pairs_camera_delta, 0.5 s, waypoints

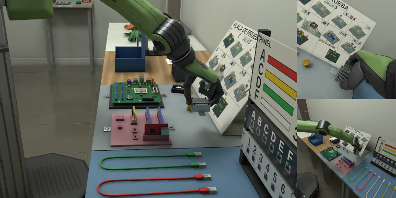R 150 4 948, -2 88 48, 100 0 5, 45, tips 15 17 124, 24 76 125, 6 76 125, -10 43 56. Base. Camera 1273, 2 -92 -39

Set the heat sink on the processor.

position x=+1 y=-82 z=-34 rotation rx=-0.5 ry=+0.1 rz=-0.4 grip=-15 thumb thumb_x=+1 thumb_y=+21 thumb_z=-4 index index_x=-1 index_y=-11 index_z=-2 middle middle_x=+0 middle_y=-10 middle_z=-2 ring ring_x=+0 ring_y=-1 ring_z=+0
